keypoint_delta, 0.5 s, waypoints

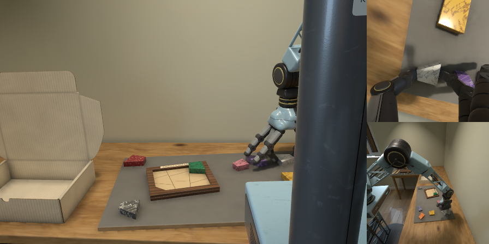R 323 505 1063, 0 100 0, -97 0 -23, 50, tips 0 -38 176, 30 122 160, 0 36 178, -30 124 157. Base. Camera 544, -2 33 94, 100 5 0

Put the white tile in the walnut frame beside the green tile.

R500489500482500496517500504t500520494i500489508m500470491r500487510 B500500500
